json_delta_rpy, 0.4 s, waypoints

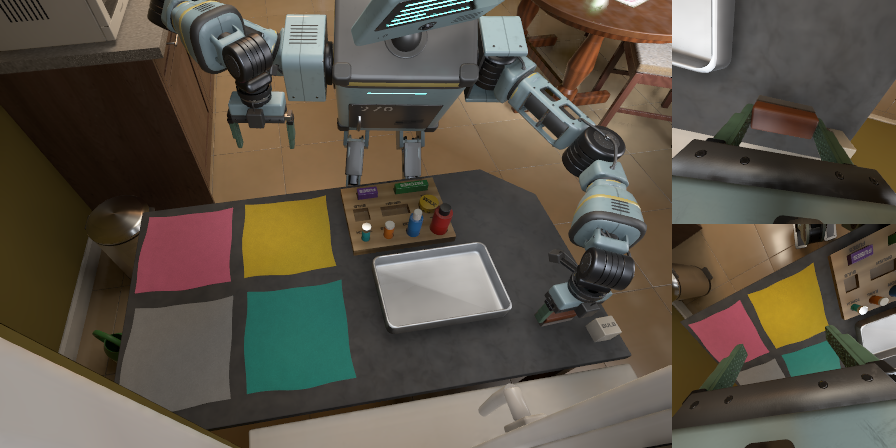R 370 -320 312, 0 0 -100, 0 100 0, 110. L 658 372 57, 2 1 -100, -24 97 1, 80. Base. Camera 1035 -124 925, -58 -3 -81, -4 100 -1

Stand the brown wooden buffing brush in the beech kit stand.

{"right": {"position": {"x": -0.2, "y": 0.1, "z": -0.1}}, "left": {"position": {"x": -15.8, "y": -23.2, "z": 58.3}, "grip": 0.70}, "base": {"forward": -0.2, "left": -0.2, "turn_left": 0.0}}
